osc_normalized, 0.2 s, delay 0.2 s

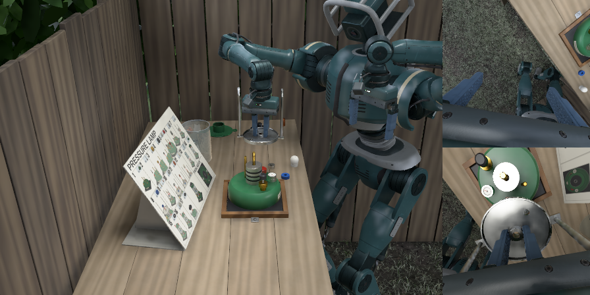R 396 -97 203, 1 0 -100, 63 -77 0, 23. L 315 273 332, 0 0 -100, 0 -100 0, 110. Base. Camera 1272 1048 881, -48 -75 -45, -83 55 -4

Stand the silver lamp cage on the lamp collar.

[0.042, 0.031, 0.017, 0.000, 0.005, -0.222, 0.78, 0.000, 0.000, 0.000, 0.000, 0.000, 0.000, -1.00, 0.000, 0.000, 0.000]
